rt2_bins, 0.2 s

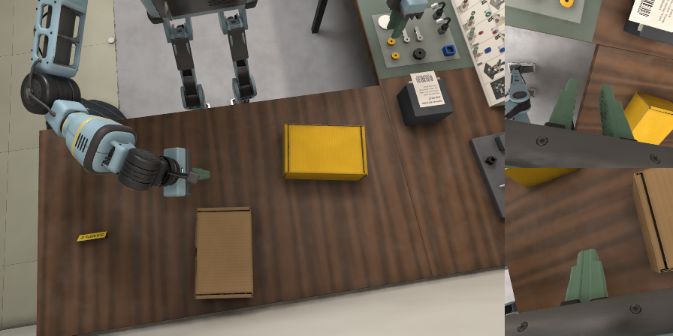R 550 -84 143, -4 56 -83, 97 -18 -17, 0. L 258 506 196, 22 -2 -97, 97 -5 22, 26. Base. Camera 788 -13 1008, -26 6 -96, 20 98 1

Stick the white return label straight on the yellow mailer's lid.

0 128 128 128 128 128 128 255 128 129 128 128 128 128 194 128 128 128
